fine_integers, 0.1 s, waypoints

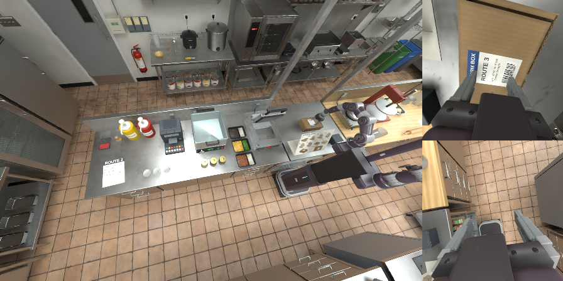R 392 -168 354, 42 0 -91, 0 -100 -1, 94. L 88 615 101, 0 1 -100, 2 100 1, 69. Base. Camera -1502 -84 1540, 14 42 -90, 98 -20 6
39241,-16790,35377,-30639,66,-6664,9400,8827,61515,10093,310,31393,150,6889,0,0,0

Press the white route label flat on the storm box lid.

39162,-16809,35401,-30629,9,-6673,9400,7552,61517,9912,291,31408,132,1443,-17,-4,-1
